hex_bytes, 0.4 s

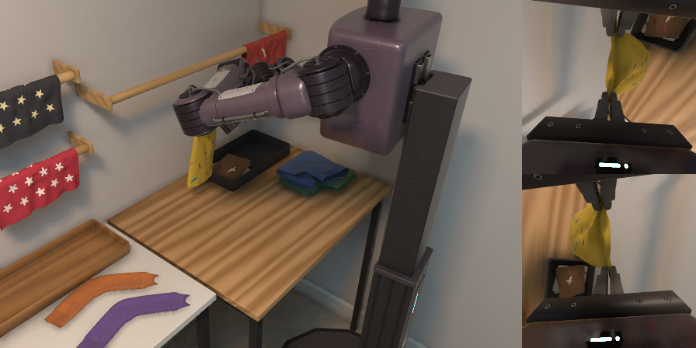R -119 718 1462, -67 73 16, -69 -68 25, 4. L -157 718 1356, -61 72 32, 69 69 -24, 4. Base. Camera 1822, 1 54 84, 100 -3 0

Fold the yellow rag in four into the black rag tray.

7B085F7F87E580C804F258477A280A81D7F5807F27800800800
